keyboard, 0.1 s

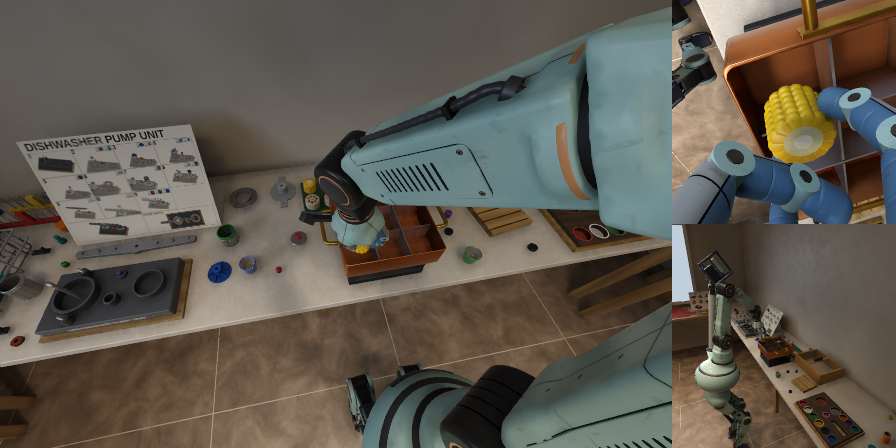R 51 474 284, 12 98 17, 55 -20 81, 44, tips 0 28 103, 29 15 151, -25 14 151. Base. Head -10 55. Camera 674, 0 82 57, 100 0 0

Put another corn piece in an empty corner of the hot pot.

> f4 x15
